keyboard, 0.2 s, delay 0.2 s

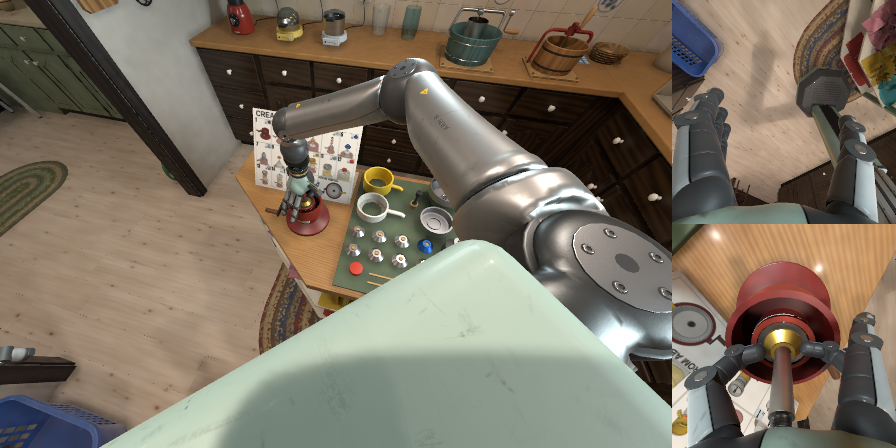R -110 636 500, 1 100 0, -65 0 -76, 36, tips 0 -29 129, 23 84 143, 0 25 131, -23 79 145. L -525 374 -21, 0 100 0, 88 0 48, 126, tips 0 76 145, 23 -74 147, 0 -74 147, -23 -74 147. Base. Head -29 57. Camera 738, 0 84 54, 100 0 0

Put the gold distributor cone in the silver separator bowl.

R> z4 thumb 0 -1 0 middle 0 2 0
